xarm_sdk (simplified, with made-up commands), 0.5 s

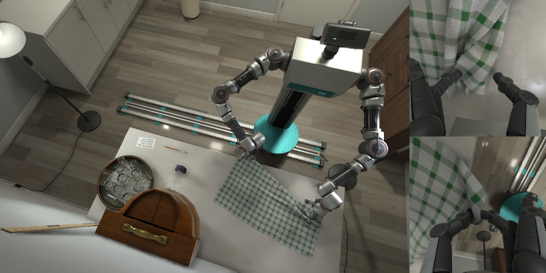R 509 -224 818, 4 0 -100, -94 -34 -4, 0, tips 0 -13 143, 23 85 143, 0 4 141, -23 87 141. L 752 219 813, 14 -1 -99, -99 9 -14, 56, tips 0 38 145, 23 -99 132, 0 -36 147, -23 -103 129. Base. Camera 1069 -324 2272, -37 -15 -92, -31 95 -3
right.set_servo_cartesian([508.7, -224.3, 817.8, -177.9, -0.6, -70.2])
right.set_gripper_position(0)
right.move_thumb(0.0, -13.0, 143.0)
right.move_index(23.0, 85.0, 142.5)
right.move_middle(0.0, 4.3, 140.9)
right.move_ring(-23.0, 86.9, 141.4)
left.set_servo_cartesian([752.0, 219.2, 813.4, -171.8, 0.1, -95.3])
left.set_gripper_position(374)
left.move_thumb(0.0, 37.5, 144.9)
left.move_index(23.0, -99.4, 132.0)
left.move_middle(0.0, -35.7, 147.0)
left.move_ring(-23.0, -103.1, 128.6)
base.move(0.0, 0.0, 0.0)

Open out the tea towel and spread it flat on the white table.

right.set_servo_cartesian([508.6, -224.2, 818.0, -177.9, -0.6, -70.2])
right.move_thumb(0.0, 8.9, 131.1)
right.move_index(23.0, 89.4, 139.4)
right.move_middle(0.0, -20.7, 125.8)
right.move_ring(-23.0, 89.4, 140.0)
left.set_servo_cartesian([752.3, 218.3, 804.2, -172.1, 0.1, -96.0])
left.set_gripper_position(315)
left.move_thumb(0.0, 32.5, 144.9)
left.move_index(23.0, -102.4, 129.0)
left.move_middle(0.0, -30.7, 147.0)
left.move_ring(-23.0, -103.6, 128.9)
base.move(0.0, 0.2, 0.0)
